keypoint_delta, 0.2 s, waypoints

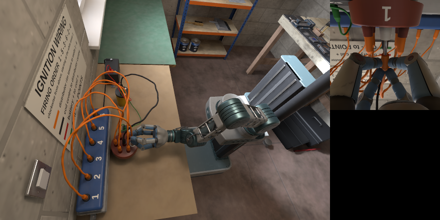R -46 724 317, -99 -10 -13, 16 -69 -71, 14, tips 0 -19 155, 20 0 156, 0 14 157, -14 0 157. Base. Camera 1715, 11 83 55, 99 -14 0

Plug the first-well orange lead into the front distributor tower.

R500509500502491490498510510t500519490i471500482m500469479r531500479
